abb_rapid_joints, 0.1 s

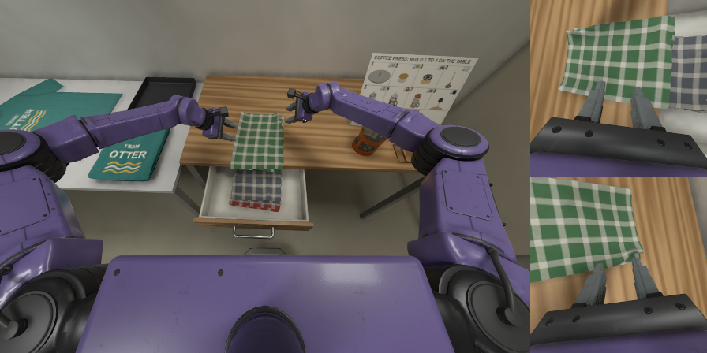R joints 87 32 78 70 90 44 -71, 696 -102 981, 44 46 -77, 89 -8 45, 42. L joints 97 47 66 93 101 42 -80, 597 130 982, 30 -54 -79, -91 9 -40, 42. Torso joints 823. Base. Head 0 62. Camera 114 0 1521, 47 0 -88, 0 -100 0
T_ROB_R: MoveAbsJ [86.9,31.9,78.2,69.9,89.8,43.8,-70.7], vmax, fine, tool0;
T_ROB_R: g_MoveTo 42.2;
T_ROB_L: MoveAbsJ [96.8,47.3,66.2,92.9,100.9,41.5,-80.0], vmax, fine, tool0;
T_ROB_L: g_MoveTo 42.0;
Set_torso [823.2];
Set_base [0.0,0.0,0.0];
Set_head [0.1,62.0];

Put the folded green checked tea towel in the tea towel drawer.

T_ROB_R: MoveAbsJ [85.5,25.5,80.1,61.0,92.9,46.1,-77.2], vmax, fine, tool0;
T_ROB_L: MoveAbsJ [96.5,48.6,66.4,91.3,101.6,42.1,-81.3], vmax, fine, tool0;
Set_base [-10.5,0.1,-1.1];
